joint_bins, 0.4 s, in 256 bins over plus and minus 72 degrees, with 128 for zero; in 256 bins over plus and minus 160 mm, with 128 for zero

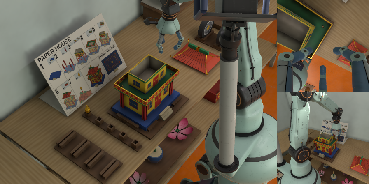R joints 14 3 114 4 54 72, 374 -89 269, 0 2 -100, 1 -100 -2, 60, tips 0 -38 147, 33 19 146, -33 19 147. Torso joints 251. Base. Camera -365 1042 1394, 43 -54 -72, -78 -62 0

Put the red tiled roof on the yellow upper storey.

149 142 123 128 119 107 107 128 128 128 128 128 128 128 128 128 128 128 128 128
